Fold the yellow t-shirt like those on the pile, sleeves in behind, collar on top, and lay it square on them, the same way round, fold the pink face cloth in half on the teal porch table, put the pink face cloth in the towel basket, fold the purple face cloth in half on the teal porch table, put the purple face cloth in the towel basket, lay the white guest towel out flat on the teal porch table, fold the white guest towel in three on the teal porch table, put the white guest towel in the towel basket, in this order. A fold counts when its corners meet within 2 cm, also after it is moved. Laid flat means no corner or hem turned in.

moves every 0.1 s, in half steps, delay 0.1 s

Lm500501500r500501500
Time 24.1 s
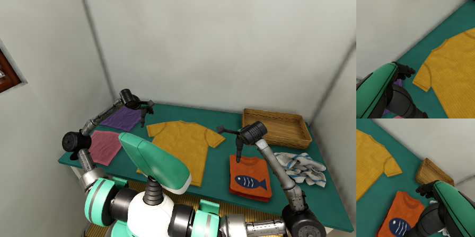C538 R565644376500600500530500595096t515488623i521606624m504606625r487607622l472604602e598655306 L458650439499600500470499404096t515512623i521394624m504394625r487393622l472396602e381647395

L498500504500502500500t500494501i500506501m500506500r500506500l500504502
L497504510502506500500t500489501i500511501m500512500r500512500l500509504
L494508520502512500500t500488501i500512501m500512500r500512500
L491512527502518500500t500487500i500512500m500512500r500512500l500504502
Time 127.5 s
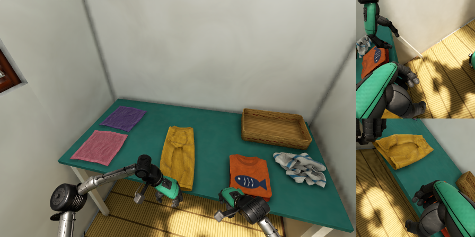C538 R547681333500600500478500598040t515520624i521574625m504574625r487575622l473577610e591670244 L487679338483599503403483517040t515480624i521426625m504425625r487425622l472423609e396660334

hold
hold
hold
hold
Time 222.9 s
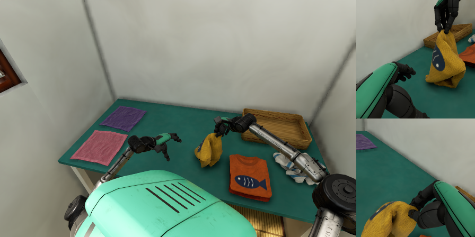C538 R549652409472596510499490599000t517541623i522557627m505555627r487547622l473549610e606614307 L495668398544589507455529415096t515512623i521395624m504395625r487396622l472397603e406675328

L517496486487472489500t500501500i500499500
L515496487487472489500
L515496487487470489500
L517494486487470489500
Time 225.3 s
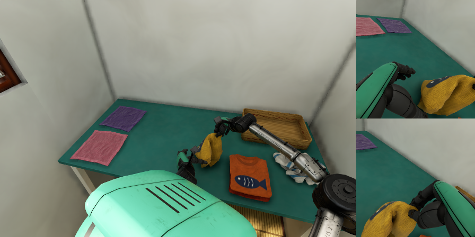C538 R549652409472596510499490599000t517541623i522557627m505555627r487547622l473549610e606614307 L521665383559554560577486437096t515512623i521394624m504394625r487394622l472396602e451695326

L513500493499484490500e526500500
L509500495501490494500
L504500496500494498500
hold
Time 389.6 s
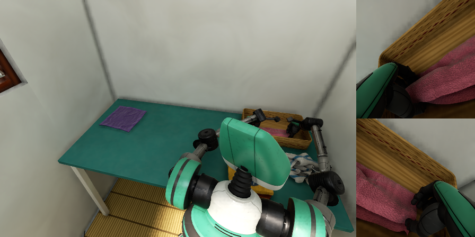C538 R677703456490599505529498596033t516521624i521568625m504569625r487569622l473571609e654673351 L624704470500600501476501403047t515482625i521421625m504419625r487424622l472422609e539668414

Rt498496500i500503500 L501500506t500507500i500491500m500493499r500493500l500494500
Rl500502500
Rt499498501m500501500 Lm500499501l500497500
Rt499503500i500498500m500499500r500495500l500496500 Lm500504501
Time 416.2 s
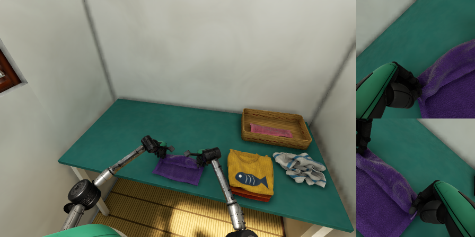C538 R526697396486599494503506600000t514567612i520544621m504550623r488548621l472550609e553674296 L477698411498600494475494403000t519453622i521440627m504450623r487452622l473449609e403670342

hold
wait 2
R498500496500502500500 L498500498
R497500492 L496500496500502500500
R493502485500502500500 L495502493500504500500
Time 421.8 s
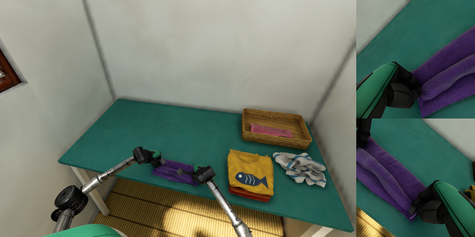C538 R520704378487599498510503599000t513567612i520544621m503550623r488549621l473551609e564683284 L469704400499600497468496405000t519453622i521440627m504450623r487451622l473449609e388677339

R499498492t501468512i501517504m500511502r500514501l499512500 L497500494t496514502i500499498m500488502r500488500l500489500
R499500492t501471512i501513504m500507502r500506500l500506500 L499500494t495511503i499504498m500493502r500493500l500494500
R501500492t501464513i501521505m500514503r500508500l500506500 L499500492t495518503i499499498m500487503r500491500l501494500
R501500494t502461514i501521506m501512504r500501500 L499500492t497511502i500499499m500495501r500497500l500496500
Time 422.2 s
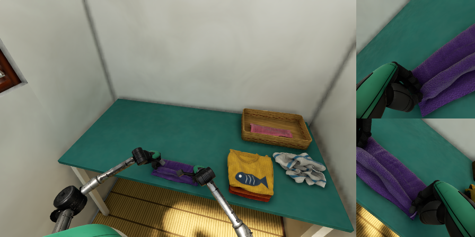C538 R520703376487599498510503599000t513564612i521546621m503554623r488559622l472560609e565683283 L468704399498600497468496405008t515465624i521441625m504441625r487441622l473440609e387677339

R499500494t503450513i501529506m501517503r500506500l500507500 L497498494t498515500i500492499m500492500r500493500l500493500
R499500492t505451512i500525505m501506501r500501500l500502500 L497498494t499508500i500497500m500500499r500498500l500496500
R499498492t506441510i499534504m500510501r500505500l500506500 L497498494t500511499i500493501m500495500r500494500l500493500
R499498494t508435509i499541504m500512502r500509500l500509500 L499500494t500510499i500493501m500493500r500492500l500492500
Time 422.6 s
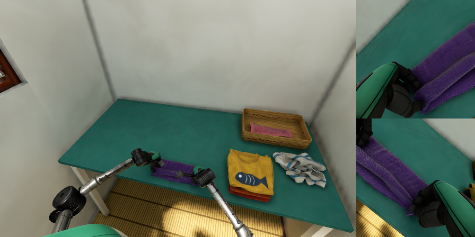C538 R520703375487599498510503599000t513557614i521549620m503558623r488564622l472565609e565683282 L468704397498600497468496405027t514478625i521435625m504435625r487435622l473433610e386677339

R498500496t509434509i498546503r500508500 L498500496t501505499m500493500r500493500
R500500498i498548504m500511502 Lt501498500
Rt506487499i498522499m501504500 Lt501494501
Rt497519500i500503500 Lt501497501i500502500r500501500l500501500
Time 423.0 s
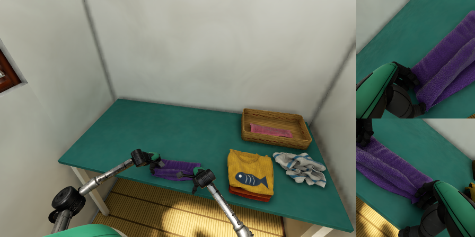C538 R520703374487599498510503599071t522497624i519594624m504571625r488571622l472573609e565683281 L467704397499600497468496405037t515480624i521429626m504429625r487428622l473427610e386677339

Rt495524501i501494502 Lt501493499i500505499m500502499r500507500l500507500
Rt496516500i501489502 Lt501490498i500507498m500504499r500508500
Rt497508499i502482501 Lt500493499i500504499m500503500l500506500
Ri501484500 Lt500499500
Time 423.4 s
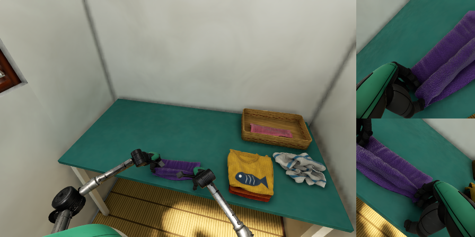C538 R520703374487599498510503599041t517521625i520583626m504572625r488572622l472574609e565683281 L467704397498600497468496405023t516472623i521435624m504432624r487436622l472433610e386677339

Rt498501500i501489500 Li500500501r500502500l500502500
Lm500501500r500502500l500502500
Ri500498500 Lt500502500
Lm500501500r500502500l500502500
hold
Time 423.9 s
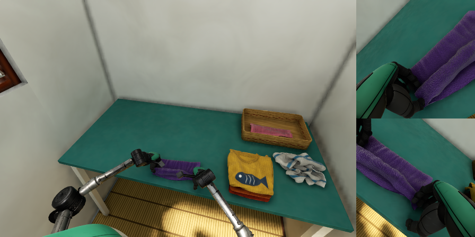C538 R520703374487599498510503599035t515522625i521572626m504572625r488572622l472574609e565683281 L468704397498600497468496405026t515475623i521435625m504433625r487439622l472437610e386677339

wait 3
R501498506 L496498500t500501501
R505498512 L494498499i500499500r500498500l500498500
R505498516 L492498499t500502500i500496500m500497500r500493500l500493500
R505496516t500499500i500501500m500502501r500502500l500502500 L492496499t500501500i500495500r500491500l500491500e490492497
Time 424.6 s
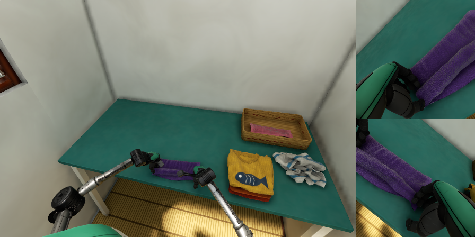C538 R520703377486599498510503599035t515522625i521572626m504572625r488572622l472574609e564683283 L466704397499600497468496405028t515476624i521434625m504432625r487437622l472435610e385677338

R503488510 L492488499t500505500i500492500m500493500r500489500l501490500
R503476506t500498500i500502500m500502500r500503500l500503500 L494474497t500502500i500496500m500497500r500494500l500494500
R502462502t500496500i500504500m500503500r500504500l500504500 L498462498t500505500i500494500m500494500r500493500l500493500
R500452502 L500452500t500504500
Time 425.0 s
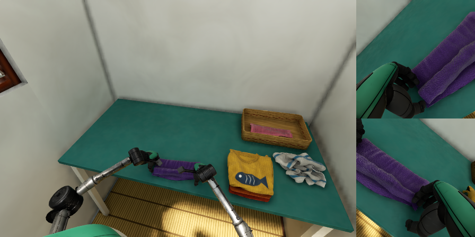C538 R521699378486599498510503599040t515520625i521574626m504574625r487575622l472577609e563681285 L465699397499600497468496405038t515479624i521427625m504427625r487426622l473425610e384675339

R500468500 L500466498
hold
R500498500
R500498500
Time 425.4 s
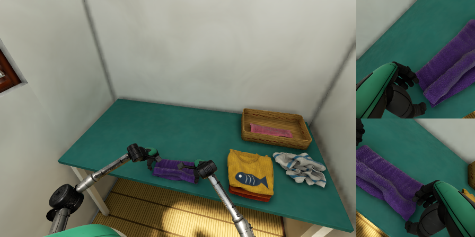C538 R521695379486599498510503599044t514517625i521576626m504576626r487577622l472579609e563679286 L465695397498600497468496405044t515483624i521424625m504423625r487423622l473421610e385673339

hold
hold
hold
R500498498 L500500500
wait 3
R500500502t501496500i500504500m500505500r500504500l500504500
R500502504t501490500i500510500m500510500r500510500l500510500
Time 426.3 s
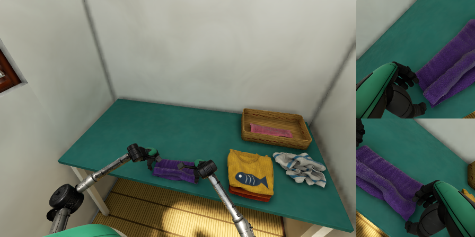C538 R521694379486599498510503599045t515517625i521577626m504577626r487578622l472580610e563679286 L465695397498600497468496405044t515483624i521424625m504423625r487423622l473421610e385673339

R501502506t500485500i500515500m500515500r500515500l501510499
R501502508t500483500i500517500m500517500r500517500l500514496
R501502512500498498500t500482499i500514500m500518499r500514499l501510496
R501504514t500485498i500514498m500515499r500511500l499515493
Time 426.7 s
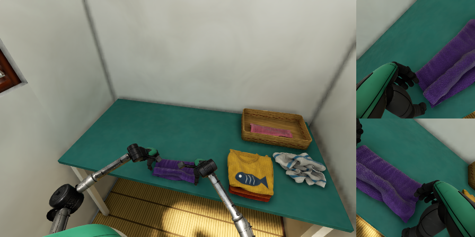C538 R521695381487599498510503599091t515494624i521599626m504600625r487599622l473597606e562679287 L465695397498600497468496405044t515483624i521424625m504423625r487423622l473421610e385673339

R501504514r500508500l500508496
R501504512500500498500m500504500r500507500l499505497
R501504512
R501504514
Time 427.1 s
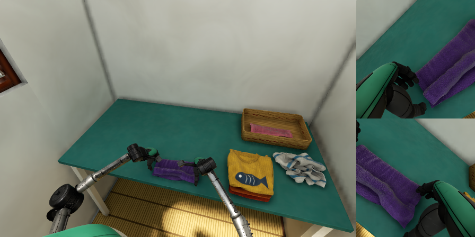C538 R522696383488599498509504599096t515488623i521606624m504606625r487607622l472602604e560678289 L465695397498600497468496405044t515483624i521424625m504423625r487423622l473421610e385673339

R501504514500498498500e497492506
R503504512
R503504512
R501504514500500498500
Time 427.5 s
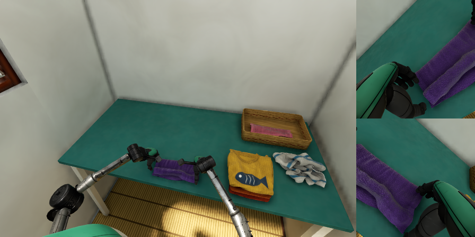C538 R522697387489599497509504600096t515488623i521606624m504606625r487607622l472601604e559677290 L465695397498600497468496405044t515483624i521424625m504423625r487423622l473421610e385673339

R501504514
R501504512502498498500
R501506512502498496500
R501508510500498496500
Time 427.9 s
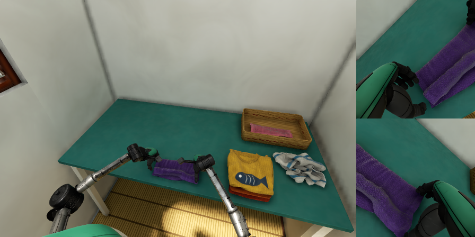C538 R522699390492600498508503600096t515488623i521606624m504606625r487607622l472601604e557677292 L465695397498600497468496405044t515483624i521424625m504423625r487423622l473421610e385673339

R499510506
R500512504500498498500
R500514502
R500514500
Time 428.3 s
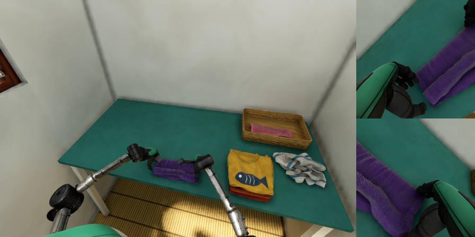C538 R522701391493600498506503600096t515488623i521606624m504606625r487607622l472601604e556678292 L465695397498600497468496405044t515483624i521424625m504423625r487423622l473421610e385673339

R500512498
R500510498
R500508500
R500506500
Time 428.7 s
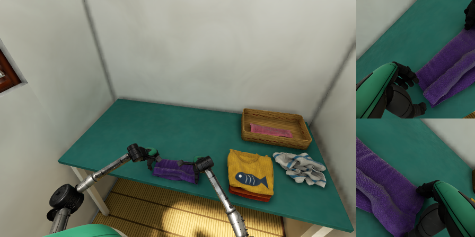C538 R522704391493600498506503600096t515488623i521606624m504606625r487607622l472602604e557679292 L465695397498600497468496405044t515483624i521424625m504423625r487423622l473421610e385673339

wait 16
Rm499500501
Rl500502499
hold
hold
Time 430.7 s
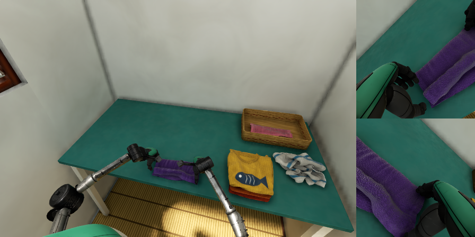C538 R522704391493600498506502600096t515488623i521606624m504606626r487607622l472604602e557679292 L465695397498600497468496405044t515483624i521424625m504423625r487423622l473421610e385673339

hold
Rm500500499
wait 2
R500500498502500500500
R498500496504500498500
R498502496504498498500
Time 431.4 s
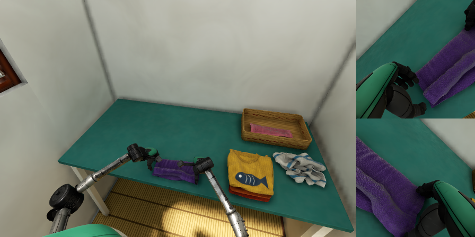C538 R522704390493600500506501600096t515488623i521606624m504607625r487607622l472604602e557680291 L465695397498600497468496405044t515483624i521424625m504423625r487423622l473421610e385673339

R498502498504498498500
R498500498504500498500
R498500496506500499500m500499501
R498500496506498499500
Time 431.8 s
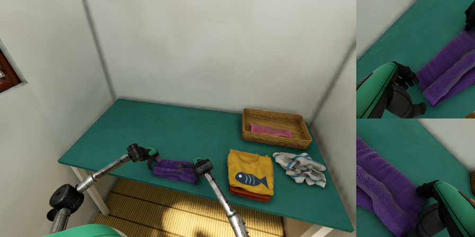C538 R522705390495600504506496600096t515488623i521606624m504607625r487607622l472604602e559681290 L465695397498600497468496405044t515483624i521424625m504423625r487423622l473421610e385673339

Rm501499501
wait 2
R500502500
Rm500500499
R498504498
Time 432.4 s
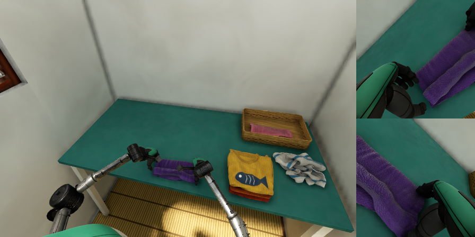C538 R522705390495600505505495600096t515488623i521606624m504606626r487607622l472604602e559681289 L465695397498600497468496405044t515483624i521424625m504423625r487423622l473421610e385673339

R498504498
R500504500
R500504500
R500504500500500500500
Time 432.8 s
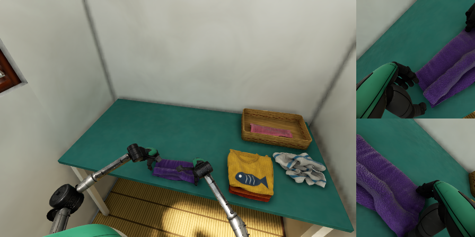C538 R522705390495600505505495600096t515488623i521606624m504606625r487607622l472604602e559682289 L465695397498600497468496405044t515483624i521424625m504423625r487423622l473421610e385673339

R500504500
Rm500499501
hold
hold
Rt501500500
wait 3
Rt500501500m500500501
hold
hold
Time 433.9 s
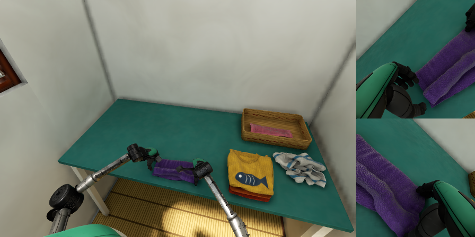C538 R522706390495600506505494600096t515490623i521606624m504606626r487607622l472604602e559682289 L465695397498600497468496405044t515483624i521424625m504423625r487423622l473421610e385673339

Rt500501500
Rt500501500m499500500
Rt500502500
Rt501503500
Rt500500501m500501500
Rt500498500
hold
Rt499498499
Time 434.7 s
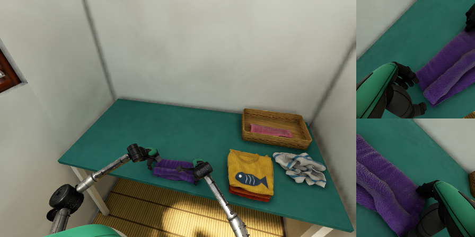C538 R522706390495600506505494600096t516489623i521606624m504606626r487607622l472604602e559682289 L465695397498600497468496405044t515483624i521424625m504423625r487423622l473421610e385673339

hold
Rm500500499
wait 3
Rt500503501i500498501m500498501r500498500l500499501
R500502502t501504501i500497501m500497501
R502502504t501507502i500495502m500494501r500496500l500498501
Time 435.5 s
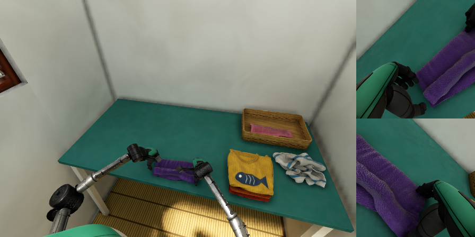C538 R522706390495600506505495600096t515488623i521605624m504606625r487606622l472603603e559682289 L465695397498600497468496405044t515483624i521424625m504423625r487423622l473421610e385673339

R501504506t501507502i500495502m500494501
R499504506t500505502i500495501r500497500l500499501
R500504504t500507502i500497501m500499501r500494500l500496502
R500504504t500516502i500495501m500497501
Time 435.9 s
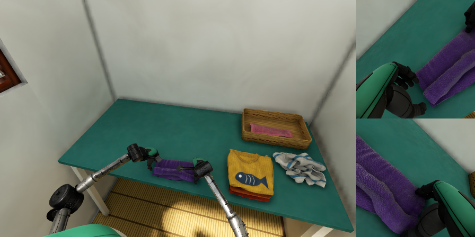C538 R522705391495600506505495600090t515495625i521598627m504601625r487601622l472601604e558682289 L465695397498600497468496405044t515483624i521424625m504423625r487423622l473421610e385673339

R500506504t501531501i500488502m500493501
R499506506t502544495i499479502m500489500
R501504506t502537493i499480501m500489500r500499500l499502499
R502506504t503532486i500472495m500477497r500495500l500499501
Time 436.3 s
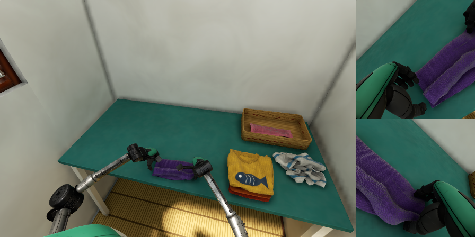C538 R522705392495600506505494600035t517537623i520583629m504592626r487597622l473595607e558681290 L465695397498600497468496405044t515483624i521424625m504423625r487423622l473421610e385673339

R500506502t501511493i500480494m500482498r500490500l500494502
R500506502t500500498i500488495m500490498r500490500l500493502
R502504504t498484505i500502499m500503501r500496500l500497501
R502502504t497467508i500515501m500512502r500502500l500502500
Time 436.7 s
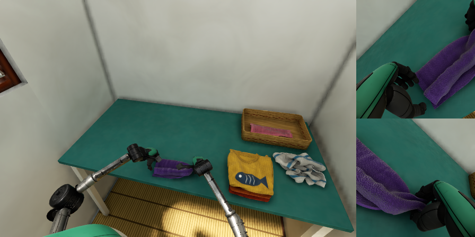C538 R522705393495600506505495600013t518545617i521570624m504576623r487588622l473589609e557681291 L465695397498600497468496405044t515483624i521424625m504423625r487423622l473421610e385673339

R500502502t497461506i500520501m500515502r500504500l500502500
Ri500519500m500514501l500503499
Ri500513499m500510500
Ri501508499m500507500
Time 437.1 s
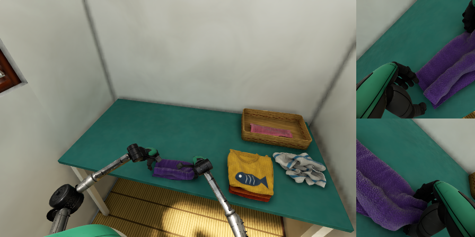C538 R522705393495600505505495600070t515505625i521590625m504590625r487591622l473592608e557681291 L465695397498600497468496405044t515483624i521424625m504423625r487423622l473421610e385673339

hold
hold
Rt501502500i500497501m500500501r500497500l500497501
Rt501508500i499493501m500497501r500496500l500496501
R500498500504500500500t501513500i499490501m500495500r500496500
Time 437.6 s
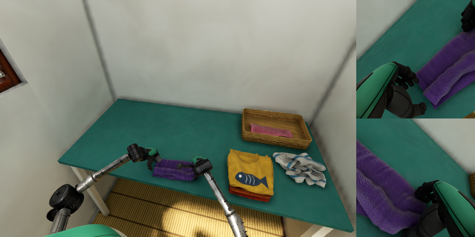C538 R522705394495600505505495600075t515504625i521594625m504593625r487590622l473591608e557681291 L465695397498600497468496405044t515483624i521424625m504423625r487423622l473421610e385673339

R498498496512500499500t500513500i500491501m500494500r500497500l500498500
R499498494518500500500t500507500i500493500m500494500r500496500l500496500
R501492492524500500500i500495499m500494500r500494500l500494500
R501490492526500498500t500500499i500497499
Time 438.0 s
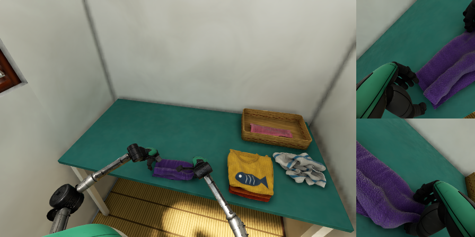C538 R522705393495599516505485599054t515517625i521584626m504587625r487585622l473586609e560684286 L465695397498600497468496405044t515483624i521424625m504423625r487423622l473421610e385673339

R499492492526500498500t500496500i500501500m500499500r500499500l500501501
R497494490522500498500t500493500i500503500m500501500r500503500l500504500
R499498490518500500500t500491500i500504500m500502500r500505500l500505500
R499498490514500499500t500497500i501500500m500499500r500501500l500500499
